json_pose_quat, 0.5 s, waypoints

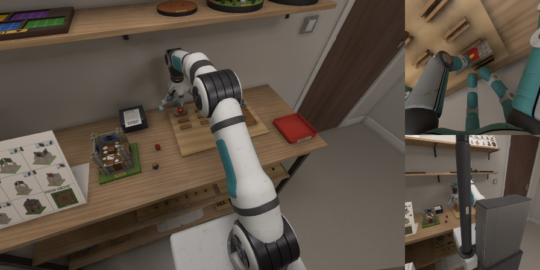R 761 49 97, 6 0 -100, 100 2 6, 20, tips 0 -18 147, 109 -36 132, 11 15 147, -11 15 147, -112 -36 130. Base. Head -18 49. Camera 18 163 717, 62 -20 -76, -30 -95 0
{"arm": {"position": [0.761, 0.049, 0.097], "rotation": [0.021, 0.700, 0.713, 0.024], "gripper": 0.020, "thumb": [0.000, -0.018, 0.147], "index": [0.109, -0.036, 0.132], "middle": [0.011, 0.015, 0.147], "ring": [-0.011, 0.015, 0.147], "little": [-0.112, -0.036, 0.130]}, "base": [0.000, 0.000, 0.000], "head": [-0.309, 0.862]}

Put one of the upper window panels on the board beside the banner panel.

{"arm": {"position": [0.686, 0.180, 0.160], "rotation": [0.008, 0.474, 0.880, 0.028], "index": [0.113, -0.037, 0.129], "ring": [-0.011, 0.014, 0.147], "little": [-0.113, -0.036, 0.129]}, "head": [-0.306, 0.861]}
